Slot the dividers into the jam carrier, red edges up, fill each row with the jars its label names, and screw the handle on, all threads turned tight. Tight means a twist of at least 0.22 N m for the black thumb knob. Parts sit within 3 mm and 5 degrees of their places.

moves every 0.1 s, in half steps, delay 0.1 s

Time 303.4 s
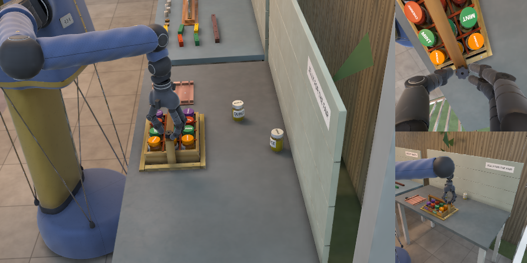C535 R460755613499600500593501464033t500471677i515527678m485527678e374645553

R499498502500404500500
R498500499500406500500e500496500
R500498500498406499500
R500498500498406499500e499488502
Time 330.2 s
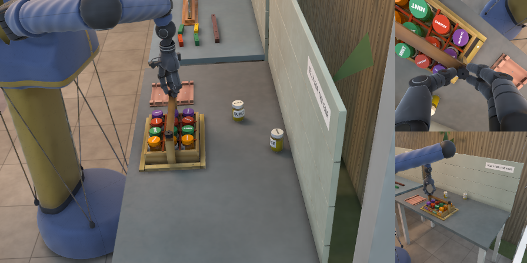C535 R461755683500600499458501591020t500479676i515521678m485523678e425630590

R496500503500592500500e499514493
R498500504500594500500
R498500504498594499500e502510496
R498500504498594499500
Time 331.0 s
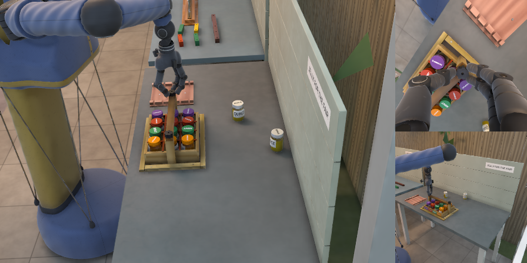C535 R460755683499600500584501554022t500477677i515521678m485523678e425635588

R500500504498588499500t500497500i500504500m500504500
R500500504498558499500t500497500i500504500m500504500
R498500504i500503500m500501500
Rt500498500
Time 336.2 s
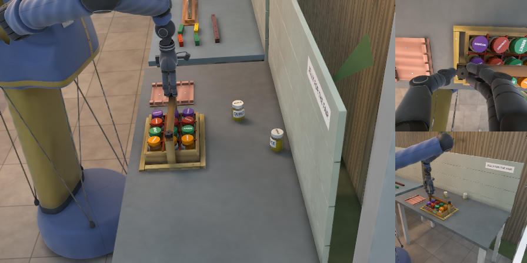C535 R461755684500600499488499401020t500479677i515521678m485522678e425619596

R502500501498594499500
R502500501498594499500
R500500500500594500500e498512490
R500500500500594500500
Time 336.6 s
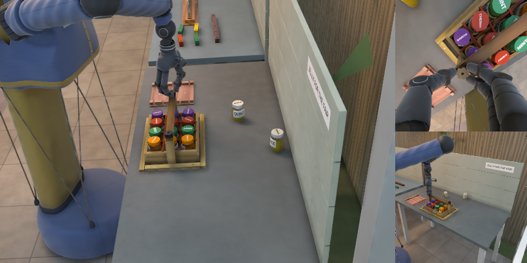C535 R462755684500600499425500433020t500479676i515521678m485522678e425622594

R500500500498594499500
R500500500498594499500e501512494
R498500499500594500500
R498500499500594500500
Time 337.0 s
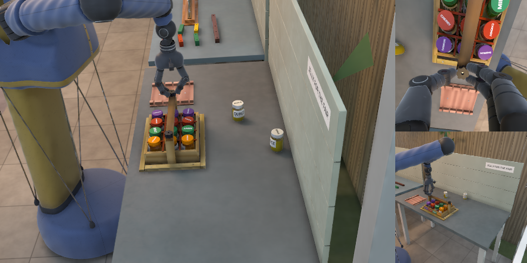C535 R462755683500600499400500499020t500479676i515521678m485522678e425625593

R498500499498594499500e499510493
R497500501498594499500
R497500501500594500500e498510495
R497500501500594500500
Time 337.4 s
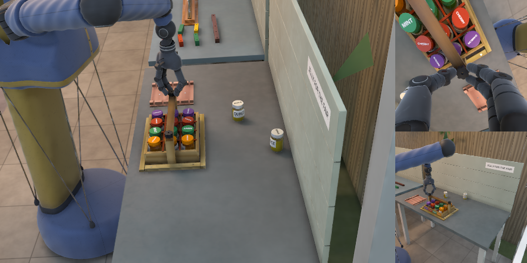C535 R462755683500600499424500565020t500479676i515521678m485522678e425628591

R497500501498592499500
R497500501498592499500e502514496
R496500503500594500500
R496500503500594500500e498510495
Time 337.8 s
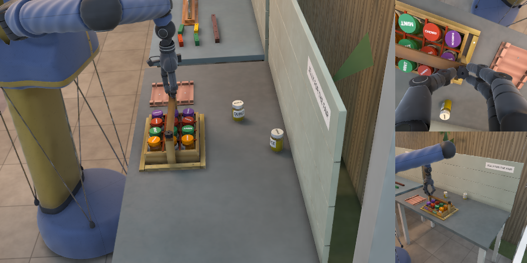C535 R461755683500600499485501599020t500479676i515521678m485522678e425631590

R496500503500594500500
R496500503498594499500
R496500503500594500500t500507498i500495498m500494498e501512498
R498500504500594500500t500502500i500498500m500498500
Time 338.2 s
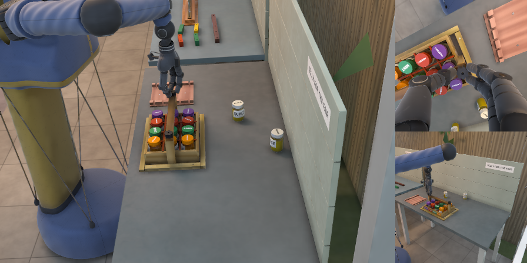C535 R461755683500600499553501585020t500479676i515521678m485522678e425634588

R498500504500594500500t500499500i500501500m500501500
R498500504499594502500t500498500i500502500m500502500e503512499
R498500504499594502500t500497500i500504500m500504500
R498500504498572499500t500495500i500505500m500505500
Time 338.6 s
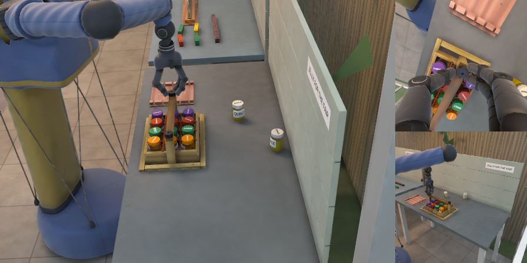C535 R460755683499600500596501529024t500476677i515523678m485523678e425636588

R498500504498534499500m500503500
R498500504500508500500
hold
hold
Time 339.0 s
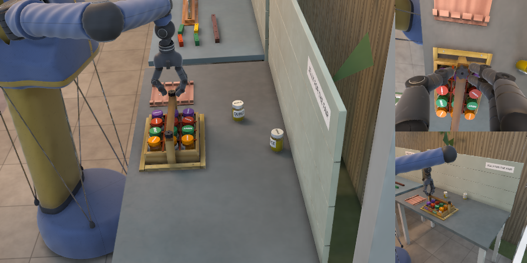C535 R460755683499600499600501505032t500472677i515527678m485527678e425638588

R499498502500478500500e497490501
R499498502500440500500
R499500502500416500500
R500500500500408500500e499488502
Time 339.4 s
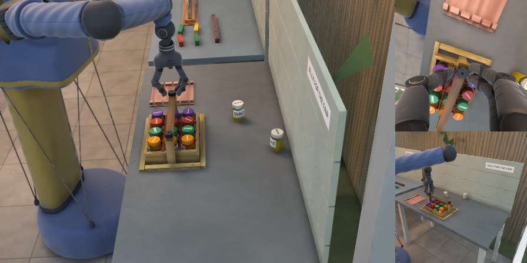C535 R460755683499600499594501534033t500472677i515527678m485527678e425636588

R500498500500406500500
R499498502500406500500e498484504
R499500502500406500500
R502498501500406500500
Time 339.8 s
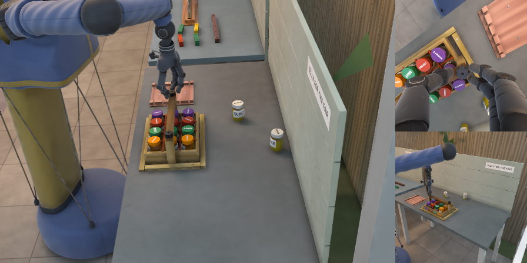C535 R461755683499600499549501587033t500472677i515527678m485527678e425633589

R502498501500406500500e500488504
R501500503500406500500
R500500504500406500500e500486504
R501500503500406500500
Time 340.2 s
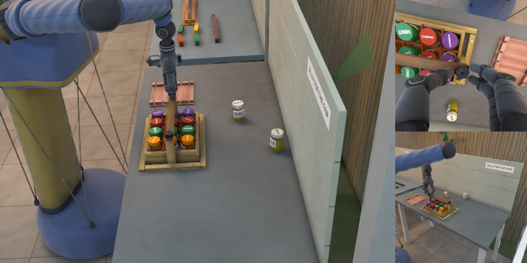C535 R461755683499600499479501598033t500472677i515527678m485527678e425631590

R501498503500408500500e500488504
R500498504500408500500
R500498504500406500500e499486506
R500500504500406500500
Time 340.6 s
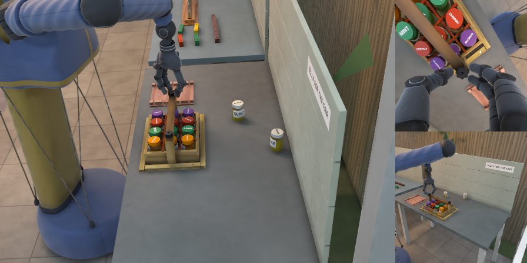C535 R462755683500600499421500561033t500472677i515527678m485527678e425628591

R500498504500406500500e500488504
R499500506500406500500
R497500505500406500500e499486506
R498500504500406500500
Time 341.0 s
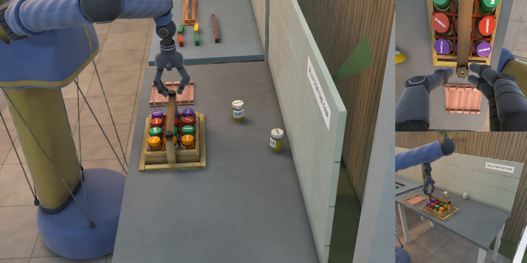C535 R462755684500600499400500493033t500472677i515527678m485527678e426626593

R498498504500406500500e498488504
R497498505500408500500
R497500505500408500500e498484504
R496500503502406501500
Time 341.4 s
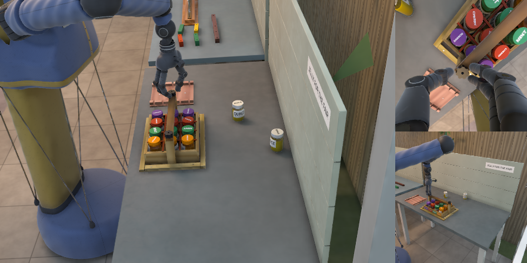C535 R462755684500600499429499430033t500472677i515527678m485527678e426623594

R496498503502406501500
R496498503500406500500e497486505
R496498503500406500500
R496498503500406500500e497484505
